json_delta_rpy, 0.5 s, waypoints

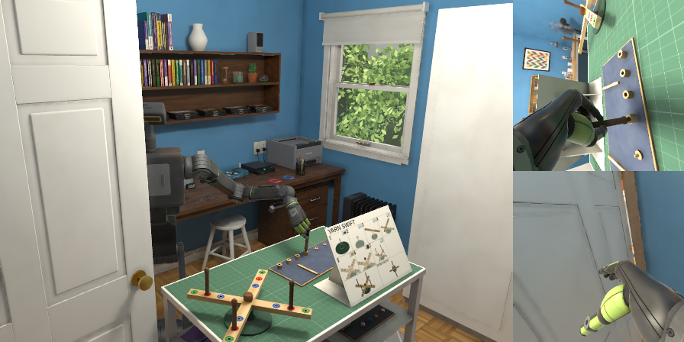R 390 -281 536, 70 51 -50, 69 -66 29, 96, tips 15 -12 123, 21 106 124, 4 106 125, -13 107 122, -28 104 102. L 241 673 108, 23 56 -80, -92 39 1, 2, tips 15 -34 124, 16 -58 125, 6 -44 70, -10 -40 62, -21 -39 56. Base. Camera 1803 33 886, -93 24 -27, 25 97 1

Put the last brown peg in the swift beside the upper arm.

{"right": {"position": {"x": -0.4, "y": 0.0, "z": 0.2}, "rotation": {"roll": 0.1, "pitch": 0.1, "yaw": 0.0}}, "left": {"position": {"x": 52.9, "y": -59.3, "z": 38.3}, "rotation": {"roll": 0.0, "pitch": -0.1, "yaw": -3.4}, "grip": 0.00, "thumb": {"thumb_x": 1.2, "thumb_y": -10.0, "thumb_z": -2.9}, "index": {"index_x": 0.8, "index_y": 9.2, "index_z": -3.2}, "middle": {"middle_x": 0.0, "middle_y": 0.0, "middle_z": -4.3}, "ring": {"ring_x": 0.0, "ring_y": -0.9, "ring_z": -4.2}, "little": {"little_x": -0.4, "little_y": -1.0, "little_z": -2.9}}, "base": {"forward": 0.0, "left": 0.2, "turn_left": 0.0}}
